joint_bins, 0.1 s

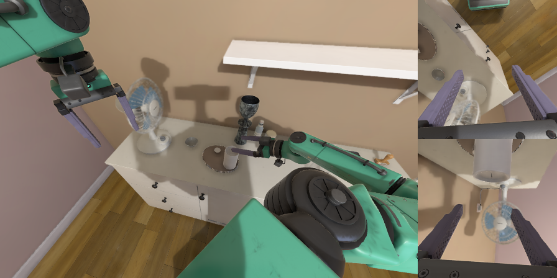R joints 96 145 -115 130 133 -27 -68, 333 -420 1018, 88 22 -42, -24 97 2, 80. L joints 125 6 -94 75 124 -98 70, 449 -41 1236, 0 0 -100, 0 100 0, 80. Torso joints 845. Camera 113 -55 1478, 52 -45 -73, -65 -76 0

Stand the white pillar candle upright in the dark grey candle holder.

143 130 114 113 142 120 102 255 128 128 128 129 128 129 128 255 129
